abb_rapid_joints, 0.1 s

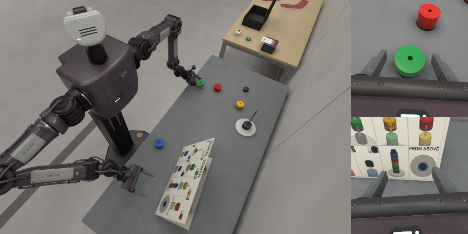R joints 93 91 -141 136 12 -30 -110, 436 -237 991, 78 24 -58, 29 -96 0, 85. L joints 14 89 -102 93 49 -31 -71, 281 619 836, 67 46 -58, 57 -82 1, 86. Torso joints 813. Base. Camera 635 -356 1937, -27 46 -85, 84 54 3
T_ROB_R: MoveAbsJ [93.3,91.2,-141.0,135.5,11.9,-30.1,-109.7], vmax, fine, tool0;
T_ROB_R: g_MoveTo 84.6;
T_ROB_L: MoveAbsJ [14.4,89.4,-102.3,93.4,48.8,-30.5,-71.1], vmax, fine, tool0;
T_ROB_L: g_MoveTo 85.5;
Set_torso [813.2];
Set_base [0.0,0.0,0.0];

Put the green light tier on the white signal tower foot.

T_ROB_L: MoveAbsJ [14.9,87.3,-101.5,90.1,46.5,-30.0,-69.5], vmax, fine, tool0;
